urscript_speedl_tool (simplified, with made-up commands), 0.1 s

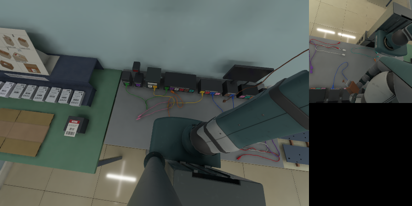R 577 247 287, 38 83 41, -57 56 -60, 6, tips 16 32 124, 15 61 125, 7 45 63. Base. Head 9 69. Camera 903, 0 93 36, 100 0 0

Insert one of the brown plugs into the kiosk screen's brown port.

speedl(in_tool([0.076, -0.020, 0.013, 0.18, -0.10, -0.15]), a=5)
rq_move(255)
set_thumb([0.000, 0.000, 0.000])
set_index([0.000, 0.000, 0.000])
set_middle([0.000, 0.000, 0.000])
set_base([0.000, 0.000, 0.00])
set_head([0.00, 0.00])
